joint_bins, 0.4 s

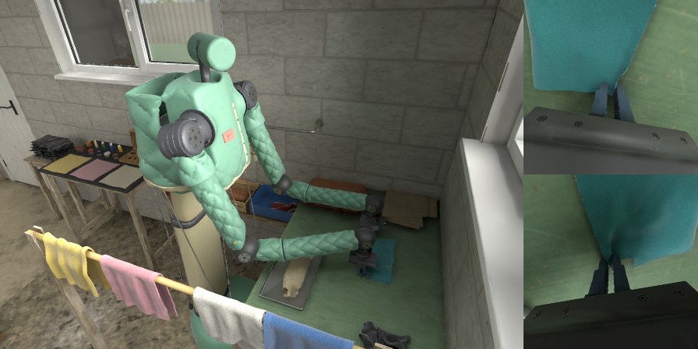R joints 16 -3 -21 82 2 -96 -68, 735 -12 813, 5 0 -100, 100 0 5, 10. L joints 14 8 -11 86 10 -96 -80, 748 235 814, 4 0 -100, -100 0 -4, 12. Torso joints 944. Base. Camera 758 -1065 1974, -35 77 -53, 92 38 -6

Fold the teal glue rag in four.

128 128 128 128 128 128 128 5 128 128 128 128 128 128 128 15 128 128 128 128
